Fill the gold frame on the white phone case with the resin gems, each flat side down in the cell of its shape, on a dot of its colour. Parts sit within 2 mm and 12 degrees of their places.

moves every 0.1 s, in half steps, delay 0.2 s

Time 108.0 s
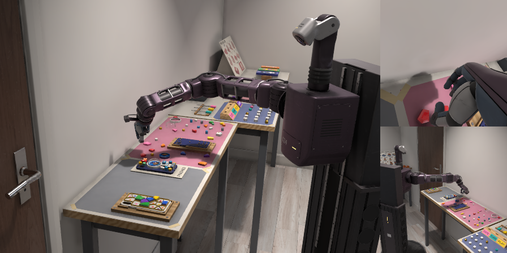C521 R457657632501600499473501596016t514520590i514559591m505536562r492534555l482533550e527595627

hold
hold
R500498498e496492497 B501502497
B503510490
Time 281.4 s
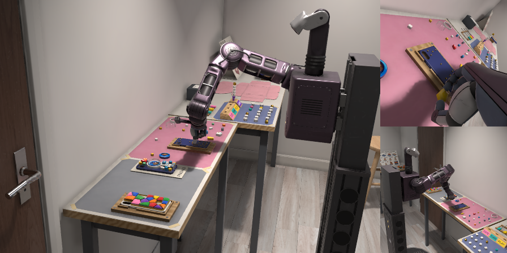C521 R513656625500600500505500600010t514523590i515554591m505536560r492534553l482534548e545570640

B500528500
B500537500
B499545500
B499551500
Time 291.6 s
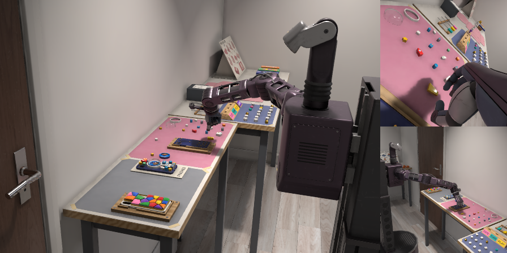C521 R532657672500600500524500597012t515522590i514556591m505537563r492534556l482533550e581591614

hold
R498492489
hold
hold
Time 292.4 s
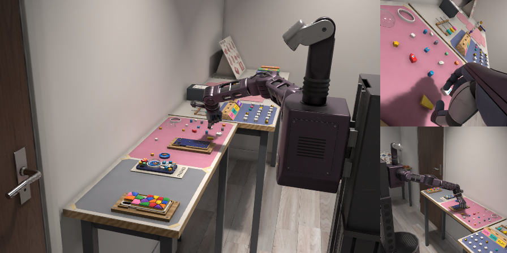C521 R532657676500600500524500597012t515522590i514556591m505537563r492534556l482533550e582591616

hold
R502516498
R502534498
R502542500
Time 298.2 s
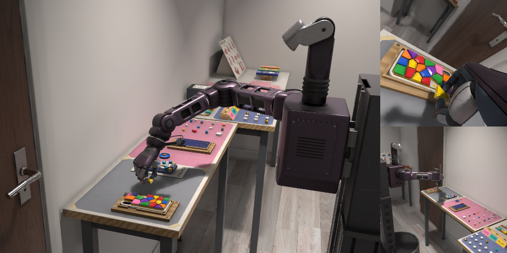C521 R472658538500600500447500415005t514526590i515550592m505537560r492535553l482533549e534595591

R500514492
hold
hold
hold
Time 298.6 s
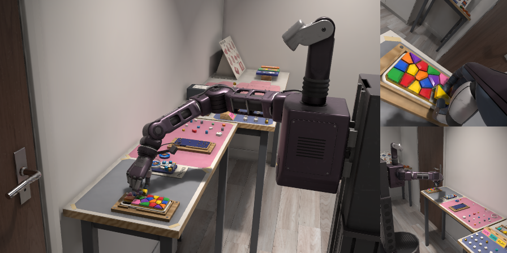C521 R470662533500600499456500410005t514526590i515550592m505537560r492535553l482533549e532598588

R502502500502502500500
R502506500502504500500
R500506500
R500504498
hold
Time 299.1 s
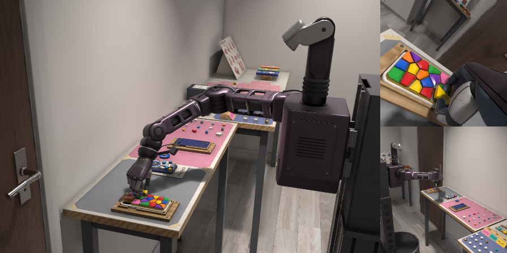C521 R470663533500600500454500411005t514526590i515550592m505537560r492535553l482533549e532598588

hold
hold
Rt500501500
Rt500501500i500499500
Rt500498500i500502500
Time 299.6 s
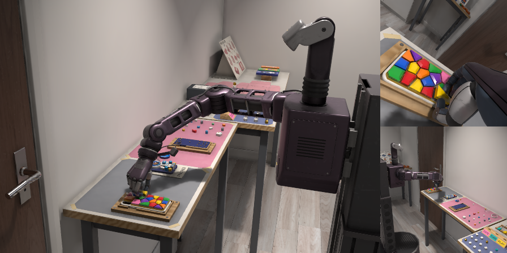C521 R470664533500600500454500411005t514526590i515550592m505537560r492535553l482533549e532598588

Rt500496500i500504500
hold
Rt500499500i499503500m500500501r500500501
Rt500502500l500500501
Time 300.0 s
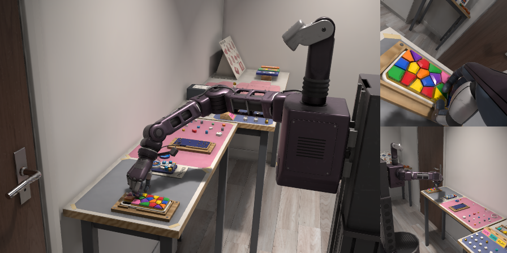C521 R470664533500600500454500411009t514523590i515553592m505537560r492535553l482533549e532598588

Rt500502500m500500502r500500501
Rr500500501
hold
Rr500499501
R500496498t499494500i499506499
R500480498t498488501i498513499
R500460500t498488501
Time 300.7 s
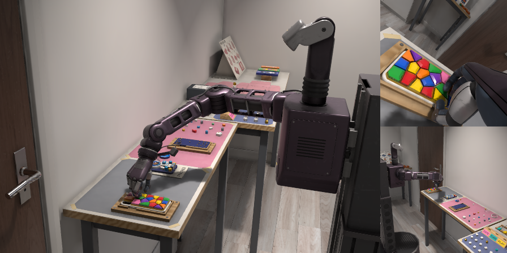C521 R470663533500600500454500411011t514523590i514556592m505537562r492534555l482533549e532598588

R496436501500492502500t499492500
R491420502500482500500
R487422504500472500500i500501500
R483436505500468500500e480482478
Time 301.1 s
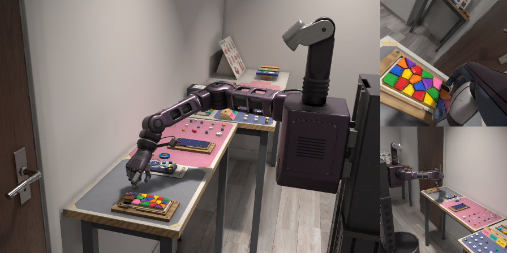C521 R469652534500600500459500409029t512511591i513568591m505537562r492534555l482533549e532594589

R485464503500474500500
R489486502500482500500
hold
hold
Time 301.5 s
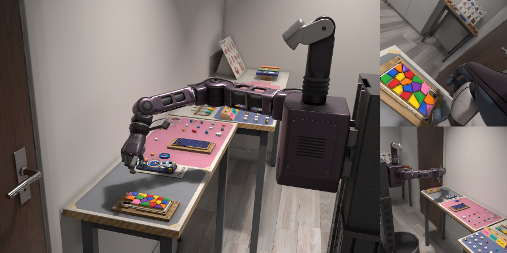C521 R466643535500600500477499403029t513510591i513568591m505537562r492534555l482533549e529592584

hold
hold
hold
hold
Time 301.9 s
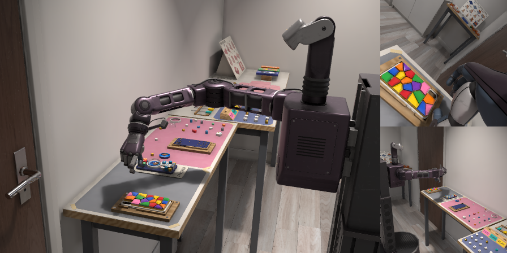C521 R466643535500600500478499402029t513510591i513568591m505537562r492534555l482533549e529592584

R500500498
hold
hold
hold
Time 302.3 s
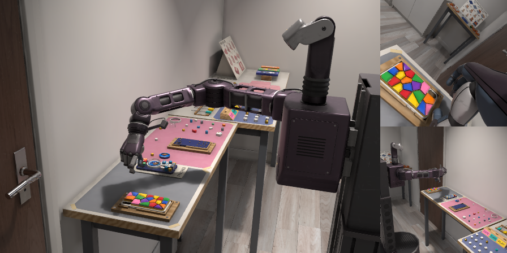C521 R466643535500600500478500402029t513510591i513568591m505537562r492534555l482533549e529592584

done
